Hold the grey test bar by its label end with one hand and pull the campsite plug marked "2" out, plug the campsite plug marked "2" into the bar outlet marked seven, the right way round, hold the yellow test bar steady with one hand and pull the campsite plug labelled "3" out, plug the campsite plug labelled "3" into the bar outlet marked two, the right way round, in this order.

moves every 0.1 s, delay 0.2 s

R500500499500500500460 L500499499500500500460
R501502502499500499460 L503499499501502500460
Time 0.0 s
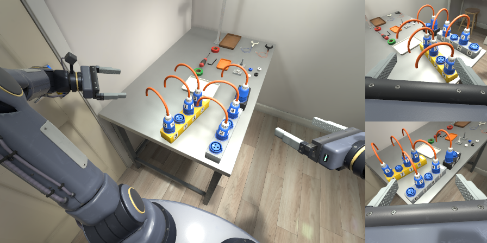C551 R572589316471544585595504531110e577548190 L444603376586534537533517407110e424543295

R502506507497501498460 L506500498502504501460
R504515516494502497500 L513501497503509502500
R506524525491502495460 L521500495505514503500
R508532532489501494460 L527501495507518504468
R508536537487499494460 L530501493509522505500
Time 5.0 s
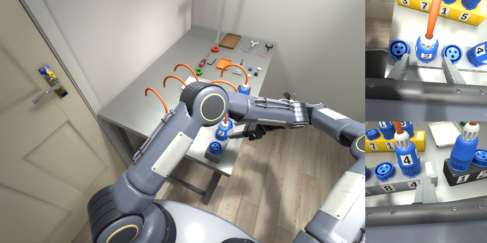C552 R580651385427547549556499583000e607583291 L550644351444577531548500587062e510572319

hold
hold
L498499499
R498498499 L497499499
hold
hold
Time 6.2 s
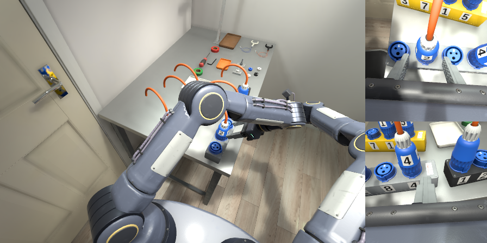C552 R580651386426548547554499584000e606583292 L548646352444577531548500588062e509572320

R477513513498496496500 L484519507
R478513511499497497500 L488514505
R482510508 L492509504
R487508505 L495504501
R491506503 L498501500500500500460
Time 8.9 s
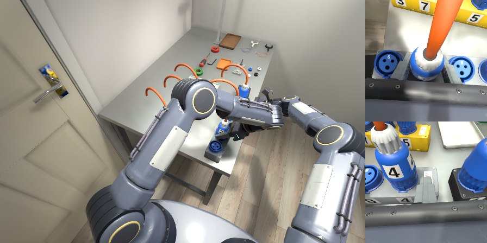C551 R568660396425553541546497589000e598594304 L540656358442577527549506587054e506576327

L503493504492500505500
L502495501499500501500
L499497496510500495500
L500496500503500498500
L503494505492500505500
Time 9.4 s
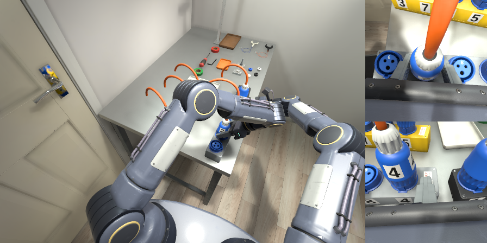C551 R567660396425552541546497588000e598594304 L540655358442577527548506587054e506575326

L502496502499500501500
L498498497510500494500
L500496501503500498500
L503494505492500505500
L502496501499500501500
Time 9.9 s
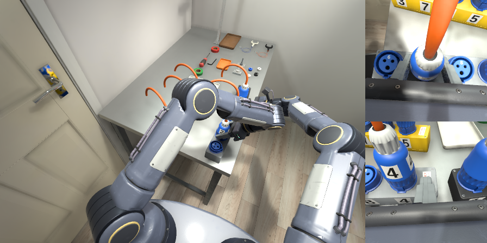C551 R567660396425552541546497589000e598594304 L540655357444577531549500587054e505572325

L498498497510500495500
L500497501503500499500
L503495505492500505500
L502497501499500501500
L498499496510500495500e493488498
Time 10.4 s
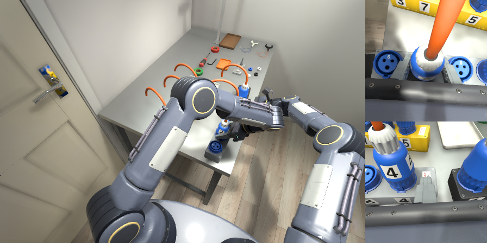C551 R567660396425552541546497589000e598594304 L540655357443577530549502587054e506573325

L500497500503500498500e497498502
L503495505492500504500e506513505
L502496502499500501500e502503500
L499498497509500495500e495487494
L500497501503500498500
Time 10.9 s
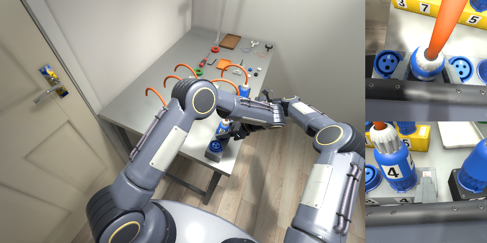C551 R568660396425552541547497588000e598594304 L540654358442576527548506587054e506575327

L503495505492500504500
L501497501499500501500
L498499496510500495500
L500497501503500499500
L503495505491500505500
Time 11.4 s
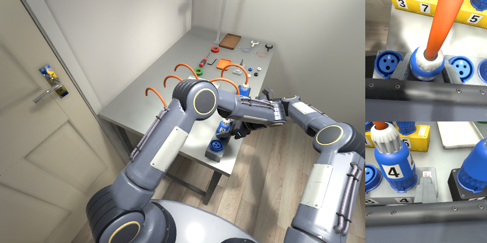C551 R567660396425552541547497588000e598594304 L540654357442577528548505587054e506574326

L501497501499500501500
L498499496510500495500
L500497501502500499500
L503495505491500505500
L501496501499500501500
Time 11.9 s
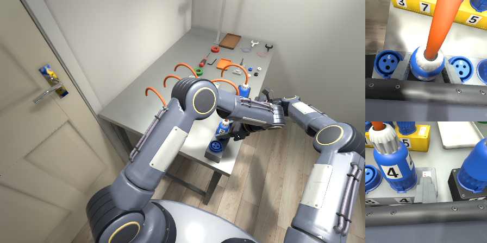C551 R567660396425552541546497589000e598594304 L540655357444577532549499587054e505572325

L498499496510500495500
L500497500502500499500
L503495505491500505500
L501497501499500501500
L498499496511500494500
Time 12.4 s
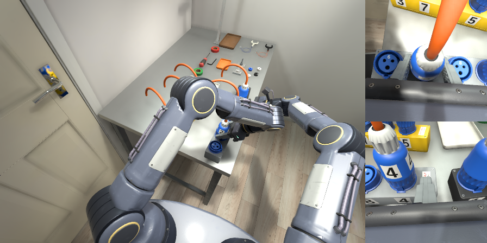C551 R567660396425552541546497589000e598594304 L540654357444577531549501587054e506572325

L499497497507500496500
L501494501498500502500
L502495501497500502500
hold
hold
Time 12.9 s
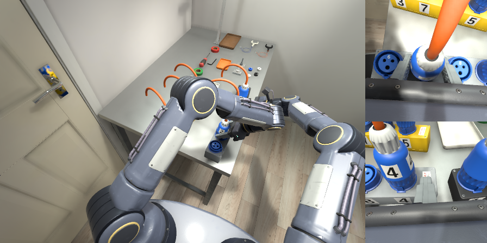C551 R567660396425552541546497588000e598593304 L540654357444577531549500587054e506572324

L503500503495500503500
L503501504493500504500
R499520495 L501501500503500499500
L498502496510500494500
L501498501502500499500
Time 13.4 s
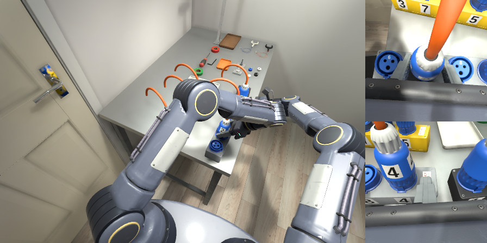C551 R568660396426553541547497588000e598594304 L540653358441576527548507587054e507574325

R498519494 L504495506492500505500
L501498501499500501500
L498500496509501495500
L499498499502500499500
L503495504491500505500
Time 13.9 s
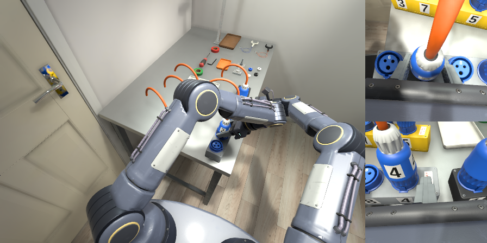C551 R567660396425553541546498589000e598593304 L540654358442576528548504588054e507573325

L501497500498500501500e500505505
R499519496 L498499496509500495500e493489498
L499497499502500499500
L503495504491500505500
L501497500498500501500
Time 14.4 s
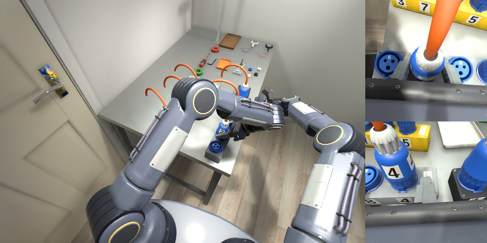C551 R567660396425553541546498589000e598593303 L540655357444577532548499588054e505572325

L498499496510501495500
L499497499502501499500
L503495504491500505500
L502497500498500501500
L498499496509500495500
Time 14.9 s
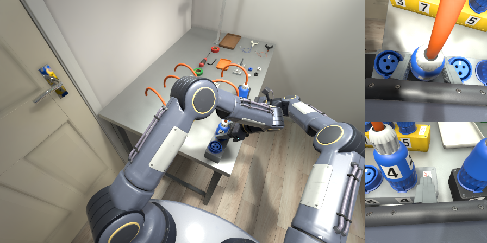C551 R567660396425553540546498589000e598593303 L540655357444577532549499587054e506572324

L500497499503500499500
L503495504492500505500
L501497500498500501500
L498499496509500495500
L500497499502500499500
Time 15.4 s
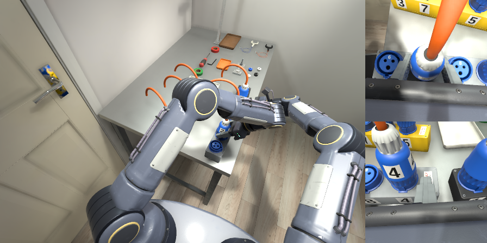C551 R567660396425553541546498589000e598593304 L540654358442576527548506587054e507574325

L503495504491500505500
L501497500499500501500
L498499496510500495500
R499519495 L499497499502500499500
L503495504491500505500
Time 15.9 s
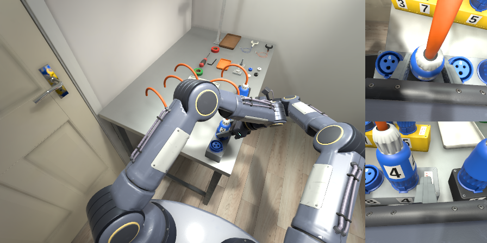C551 R567660396425553541546498589000e598593304 L540654358442577528548504588054e507573324

L501497501498500501500
L498499496510500495500
L500497499503501499500
L503495504492500505500
L501497501498500501500
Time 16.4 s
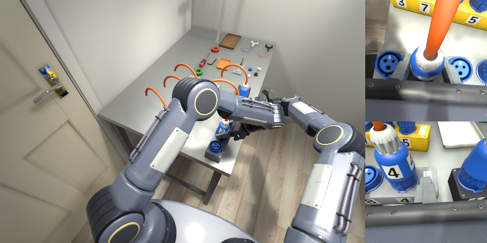C551 R567660396425553541546498589000e598593303 L540655357444577532548499588054e506571323

L498499496509500495500
L500497499503500499500
L503495504491500505500
L501497501498500501500
L498499496510500495500e493489498
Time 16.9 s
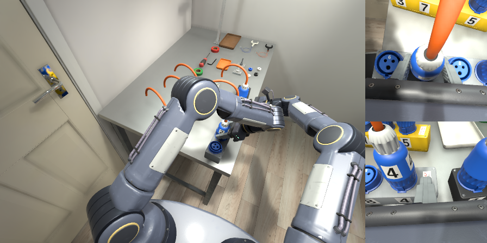C551 R567660396425553540546498589000e598593304 L540654357444577531548500588054e506571323

L499497499503500499500e497499502
L503495504491500505500e507514505
L501497501498500501500e503503500
L498499496509500495500e495487494
L499497499503500499500e500497498
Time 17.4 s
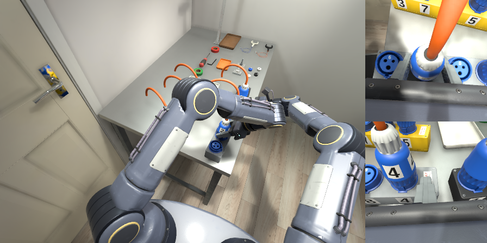C551 R568660396425553541546498589000e598593304 L540653358442576527548506587054e507574325

L503495505491500505500e508514504
L502497503494500504500e506510503
L500499500503500499500
L499498498504501498500
hold
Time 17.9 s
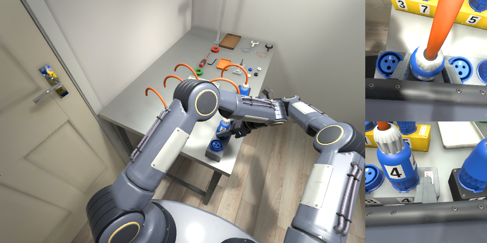C551 R567660396425553541546498589000e598593304 L541653358441576527548506588054e507574325

hold
L500496499
L500496499502500499500
L498497496506500497500
R499520495 L498497495507500496500
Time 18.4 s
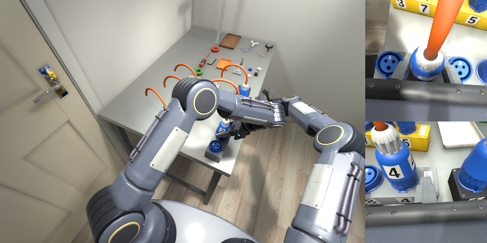C551 R567660396425553541546498589000e598593303 L540654358443577529548503587054e506573324

L501496500498500502500
L504495505491500506500
L501498501498500501500
R499521496 L498500496509500495500
L500498500503500499500
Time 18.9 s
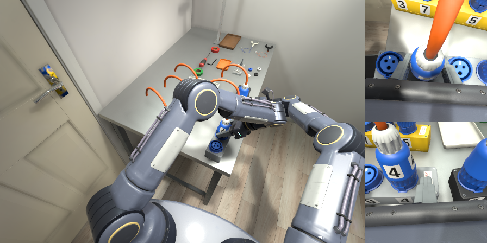C551 R568660396425553541546497589000e598593304 L540653358441576527548506587054e507574325

L503495505492500505500
L501497501498500501500
L498499496509500495500
L500498500502500499500
L503495505492500505500
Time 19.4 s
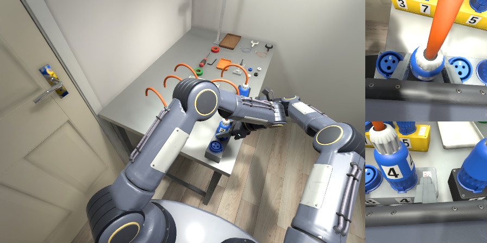C551 R567660396425552541546497589000e598594304 L540654357443577529548502588054e507573324

L501497501499500501500
L498499496510501494500
L500497500502501499500
L503495505491500505500
L501497501499500501500
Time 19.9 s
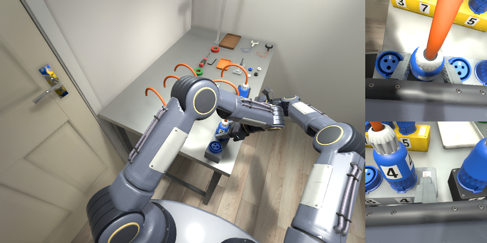C551 R567660396425552541546498589000e598594303 L540654357445577532549498587054e506571323

L498499496510500495500
L500497500502500499500
L503496505491500505500
L501497501499500501500
L498499496510500495500
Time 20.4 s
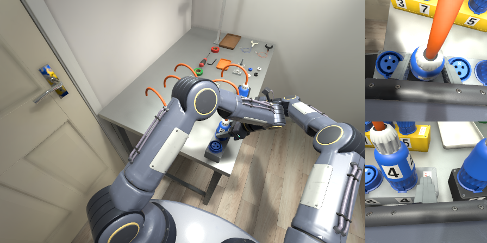C551 R567660396425552541546497589000e598594304 L540653358442577529548503588054e506571324

L500497500502500499500
L503496504491500505500
L501497500499500501500
L498499496510500495500
L500497500502500499500
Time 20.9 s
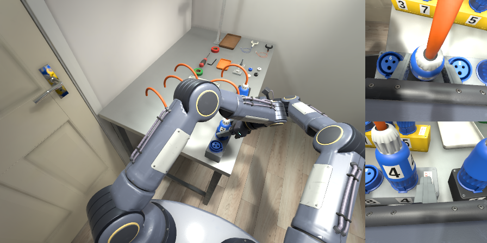C551 R568660396425553541546497589000e598594304 L541653358441576527548506587054e507573324

L503495505491500505500
L501497500498500501500
L497499495510500495500
L499497499503500499500
L503495504491500505500
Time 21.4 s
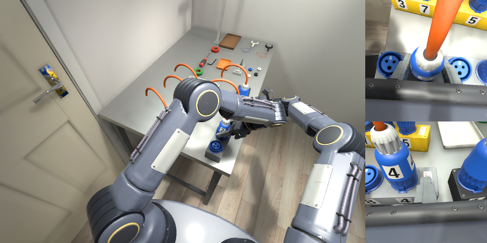C551 R567660396425552541546497589000e598594304 L540654357443577530548502588054e507572323

L501497500498500501500
L498499495509500495500
L500497500502500499500
L503495504491500505500
L501496500499500501500
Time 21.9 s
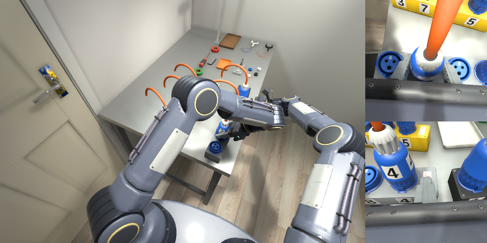C551 R567660396425552541546498589000e598594303 L540654357444577532548498588054e506570322

L498499495510500495500e493489497
L500497499502500499500e497499502
L503495505491500505500e507515507
L501496501498500501500e502502500
L497499495510501495500e495486493
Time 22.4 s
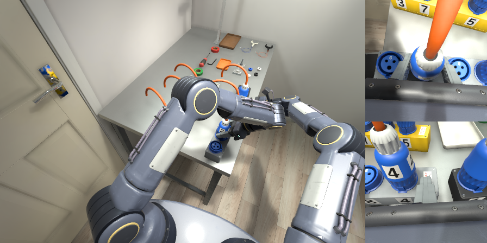C551 R567660396425553541546497589000e598594304 L540653358443577529548503588054e506571323

L499497499503500499500e500497498
L503495504491500505500e509514505
L502497501498500501500e503502500
L498499495510500494500e494484492
L498497497507500496500e496490495
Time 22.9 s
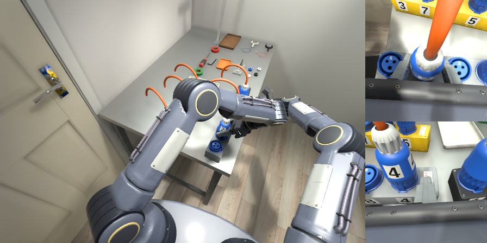C551 R568660396425553541546497589000e598594304 L540652358441576527548506587054e507573324

L501495501498500502500
L502496502496500503500
L501498501
hold
hold
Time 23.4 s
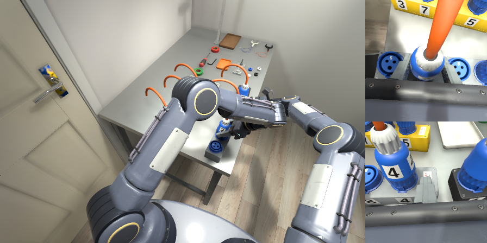C551 R567660396425553541546497589000e598594304 L540652358443576530548502588054e506571323

L502498503496500502500
R499520495 L503497504493500504500
L500497499502501499500
L497499495511500494500
L499497499503500499500
L503495504492500505500
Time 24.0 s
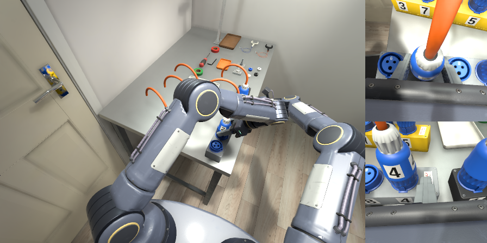C551 R568660396425553541546497589000e598594304 L540652358442577528548505587054e507572324

L501496501498500501500
L498497496509500495500
L499495499503500498500
R499519495 L502495503493500504500
L501496500498500502500
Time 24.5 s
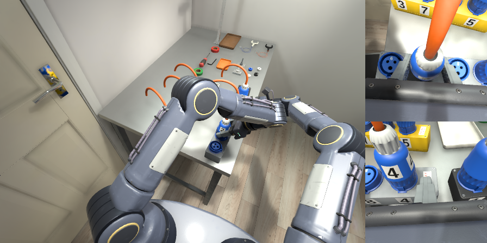C551 R567660396425553541546498589000e598593304 L540652357445577532548498588054e505569322

L498496496507501497500
L499495499503500499500
L502495503494500504500
L502499502496500502500
L500499499504500497500
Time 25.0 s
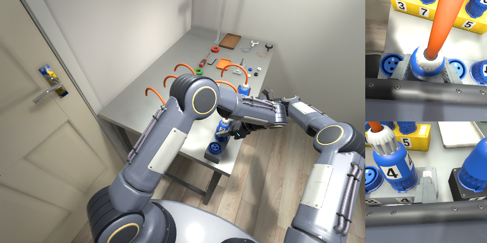C551 R567660396425553540546498589000e598593304 L540650357444576533549498587054e505569322

hold
L500499499502500498500
hold
hold
hold
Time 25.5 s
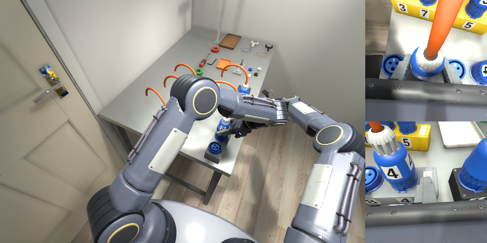C551 R567660396425553540546498589000e598593304 L540649357444577531548500588054e505569322

L500493499501499500500
R499518496 L499485499
R499514497 L493479502
R500508497497500497500 L484480507
R503499497 L470489514499502500500
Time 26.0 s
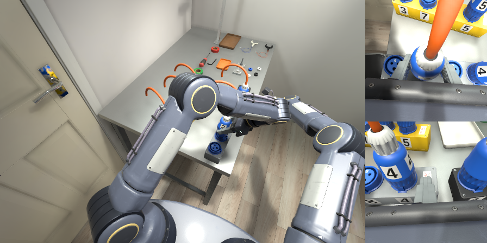C551 R567660396425553540546498589000e598593304 L540645357444576531547499588054e505567321

R507488495 L460497519500505500500
R517478489 L455499521500505500500
R527475482500500499540 L454498521500505500500
R530479480500500499540 L455499522500505501500
R526483483500500500540 L457499522500505501500
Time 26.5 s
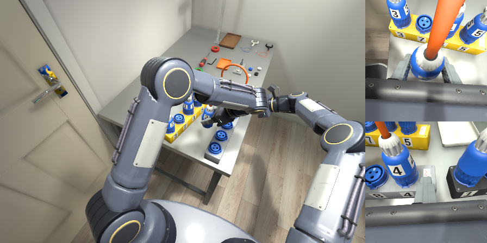C552 R573654392427556539546499589000e599589300 L521640366446577534553499585054e490558322

R518487487500500500540 L456500522500504500500e467492505
R511492492499500500540 L456500522500504500500
R504496496499500500528 L463504518500504500500
R501500498500500500500 L473508513500503500500
R500500499 L484510507501502500500
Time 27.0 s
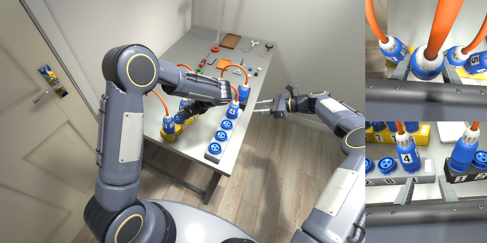C552 R584648385427556539547499588054e604583294 L498641378448576539560500580054e472553324

L494511502
L499507500
hold
hold
hold
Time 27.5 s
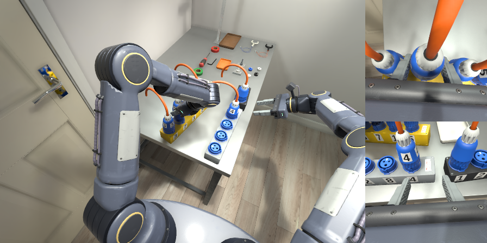C552 R584648385427556539546499589060e604583294 L492646381449576540562500578054e469553325

hold
L500499499
L501499499
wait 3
L500500499
L500502499
L500504499
L500505499
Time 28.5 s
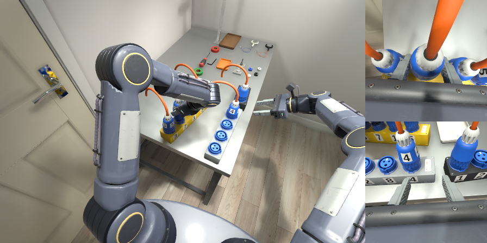C552 R584648385427556539546499589060e604583294 L493646381449576540562500578054e469553325

L499506500
L499508500
L499510499
L500510499
L500510499499500499500
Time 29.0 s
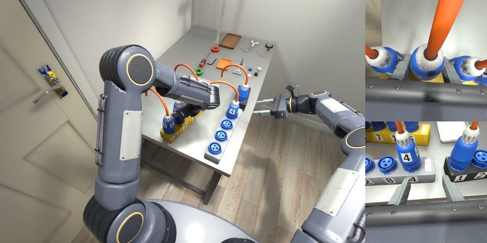C552 R584648385427556539546499589060e604583294 L493649382449576540562500579054e470555326

L500510499
R500500499 L500513498
L500516498
L500515498500500499500
L500517498500500498500
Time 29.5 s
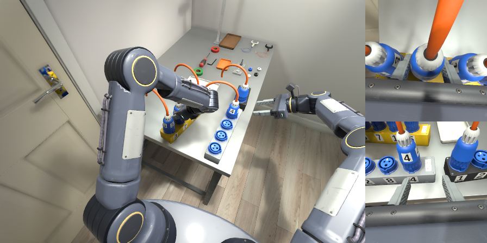C552 R584648385427556539546499589060e604583294 L493654382450576541562499578054e472557329

L500519499498499499500
L500521499495499500500
L500523499498500498500
L500522498501500496500
L500520498499500497500
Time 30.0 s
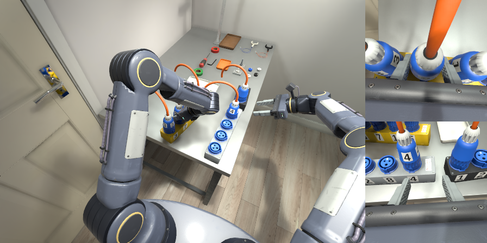C551 R584648386427556539547499589060e604584295 L493655383448575541562501578054e474559330

L500519499495500499500
L500518499496500499500
L500517498499500497500
hold
R499499500
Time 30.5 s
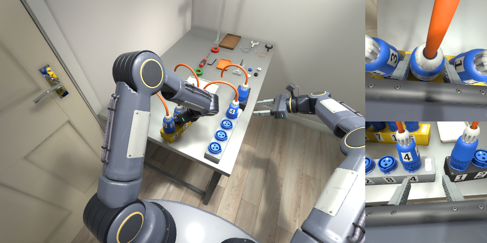C551 R584648386427556539547499589060e604584295 L493658383448575540562501579054e474560331

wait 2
L500511498499500498500
L500506498499500499500
L500501499500500500500
L500497499
L500495499
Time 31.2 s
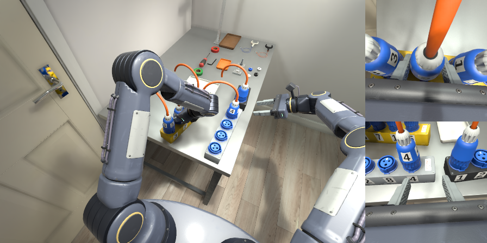C552 R584648385427556539546499589060e604583294 L493658382448575541562500579054e474559330

L500495499500500500510
L500496499500500500508
L500498499
hold
hold
